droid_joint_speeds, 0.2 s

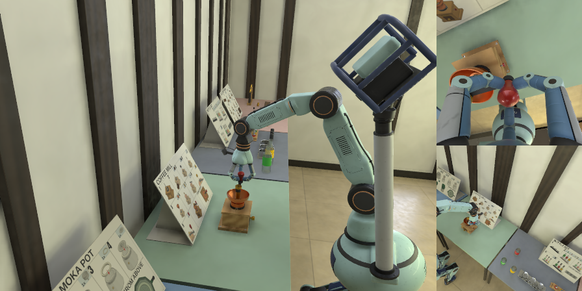R joints 7 14 97 2 58 121, 466 -54 167, 1 0 -100, -62 -78 -1, 15, tips 0 -17 131, 13 7 131, -13 7 131. Torso joints 176. Base. Camera 74 1262 855, 33 -87 -36, -93 -37 3

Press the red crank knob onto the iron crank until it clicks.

[-0.01, 0.02, 0.00, -0.02, -0.01, 0.06, 1.00, 0.000, 0.000, 0.000, 0.000, 0.000, 0.000, 0.000, 0.000, 0.000, 0.000, 0.000, 0.000, 0.00]
